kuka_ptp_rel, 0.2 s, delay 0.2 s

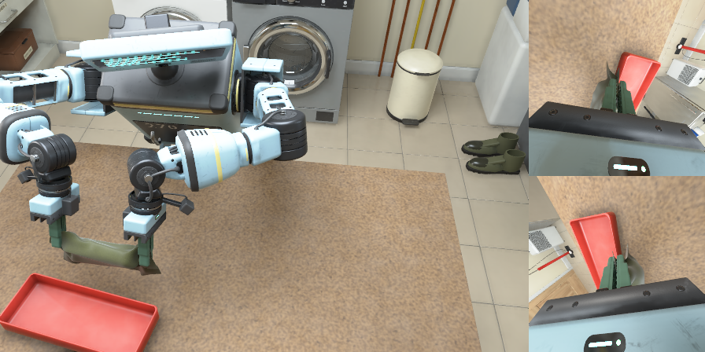R joints 151 30 -103 96 91 -82 -19, 604 -145 131, 37 -6 -93, -92 10 -38, 3. L joints 146 19 -98 85 91 -79 -30, 627 60 129, 37 -5 -93, 92 -9 38, 5. Torso joints 277. Base. Camera 1213 380 995, -71 -8 -70, -12 99 1

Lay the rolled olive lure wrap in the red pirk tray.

R: PTP_REL {A1 -1.63, A2 -0.60, A3 -2.14, A4 -3.05, A5 -8.89, A6 5.53, A7 1.98}
R: GRIP(0.0)
L: PTP_REL {A1 -1.91, A2 -2.98, A3 -1.80, A4 -5.96, A5 -7.06, A6 7.65, A7 -0.41}
L: GRIP(4.7)
